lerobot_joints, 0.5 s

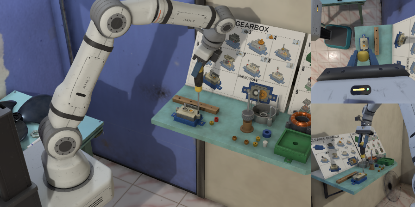R joints 23 25 86 18 83 -130, 558 -138 226, -9 37 -92, 97 22 -1, 31. Torso joints 464. Camera -559 -1036 1108, 58 58 -58, 68 -73 -5
{"j1.pos": 23.0, "j2.pos": 25.1, "j3.pos": 86.0, "j4.pos": 17.9, "j5.pos": 83.0, "j6.pos": -130.3, "grip.pos": 28, "t1.pos": 464.3}

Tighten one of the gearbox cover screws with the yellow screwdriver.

{"j1.pos": 24.2, "j2.pos": 21.6, "j3.pos": 91.5, "j4.pos": 21.8, "j5.pos": 75.3, "j6.pos": -114.9, "grip.pos": 20, "t1.pos": 464.2}
